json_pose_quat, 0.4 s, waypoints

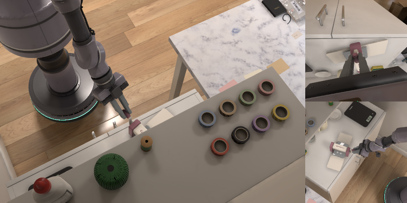R 131 -578 912, 15 -54 -83, 96 27 0, 16. Camera -31 -975 1998, 23 33 -92, 87 -49 4
{"arm": {"position": [0.131, -0.578, 0.912], "rotation": [0.235, 0.576, 0.763, -0.177], "gripper": 0.016}}

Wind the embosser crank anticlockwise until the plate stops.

{"arm": {"position": [0.164, -0.568, 0.897], "rotation": [0.235, 0.575, 0.764, -0.175], "gripper": 0.014}}
